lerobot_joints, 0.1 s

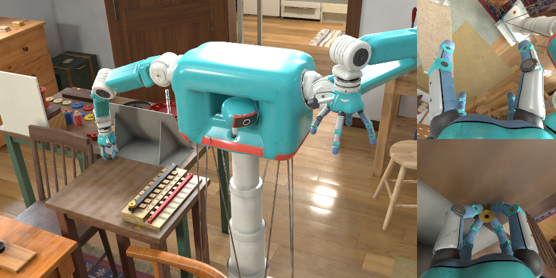R joints -2 75 -121 50 58 38 137, -114 -731 14, -1 0 -100, 0 -100 0, 21, tips 0 -18 122, 18 0 122, 0 17 122, -16 0 122. L joints 14 123 14 122 -47 94 -51, 269 379 559, 0 0 -100, 1 -100 0, 126, tips 0 73 123, 73 0 123, 0 -73 123, -73 0 123. Torso joints 627. Base. Camera 1318 573 1162, -76 -41 -50, -45 89 -6
{"right_j1.pos": -1.7, "right_j2.pos": 74.6, "right_j3.pos": -121.3, "right_j4.pos": 49.5, "right_j5.pos": 57.8, "right_j6.pos": 37.9, "right_j7.pos": 137.2, "right_grip.pos": 17, "right_thumb_x.pos": 0.0, "right_thumb_y.pos": -17.7, "right_thumb_z.pos": 122.1, "right_index_x.pos": 18.3, "right_index_y.pos": 0.0, "right_index_z.pos": 122.3, "right_middle_x.pos": 0.0, "right_middle_y.pos": 17.1, "right_middle_z.pos": 122.4, "right_ring_x.pos": -16.5, "right_ring_y.pos": 0.0, "right_ring_z.pos": 122.4, "left_j1.pos": 13.8, "left_j2.pos": 123.3, "left_j3.pos": 14.4, "left_j4.pos": 122.1, "left_j5.pos": -47.2, "left_j6.pos": 93.9, "left_j7.pos": -51.5, "left_grip.pos": 100, "left_thumb_x.pos": 0.0, "left_thumb_y.pos": 72.7, "left_thumb_z.pos": 123.1, "left_index_x.pos": 72.8, "left_index_y.pos": 0.0, "left_index_z.pos": 123.1, "left_middle_x.pos": 0.0, "left_middle_y.pos": -72.8, "left_middle_z.pos": 123.1, "left_ring_x.pos": -72.8, "left_ring_y.pos": 0.0, "left_ring_z.pos": 123.1, "t1.pos": 627.2, "forward.pos": 0.0, "left.pos": 0.0, "turn_left.pos": 0.0}

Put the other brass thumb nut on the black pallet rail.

{"right_j1.pos": -0.7, "right_j2.pos": 79.1, "right_j3.pos": -120.5, "right_j4.pos": 56.2, "right_j5.pos": 57.9, "right_j6.pos": 36.4, "right_j7.pos": 133.8, "right_grip.pos": 5, "right_thumb_x.pos": 0.0, "right_thumb_y.pos": -8.6, "right_thumb_z.pos": 117.4, "right_index_x.pos": 3.1, "right_index_y.pos": 0.0, "right_index_z.pos": 115.0, "right_middle_x.pos": 0.0, "right_middle_y.pos": 2.7, "right_middle_z.pos": 114.7, "right_ring_x.pos": -0.7, "right_ring_y.pos": 0.0, "right_ring_z.pos": 115.4, "left_j1.pos": 13.8, "left_j2.pos": 123.2, "left_j3.pos": 14.3, "left_j4.pos": 122.0, "left_j5.pos": -47.3, "left_j6.pos": 94.0, "left_j7.pos": -51.5, "left_grip.pos": 100, "left_thumb_x.pos": 0.0, "left_thumb_y.pos": 72.7, "left_thumb_z.pos": 123.1, "left_index_x.pos": 72.8, "left_index_y.pos": 0.0, "left_index_z.pos": 123.1, "left_middle_x.pos": 0.0, "left_middle_y.pos": -72.8, "left_middle_z.pos": 123.1, "left_ring_x.pos": -72.8, "left_ring_y.pos": 0.0, "left_ring_z.pos": 123.1, "t1.pos": 627.3, "forward.pos": 0.2, "left.pos": -0.1, "turn_left.pos": 0.0}
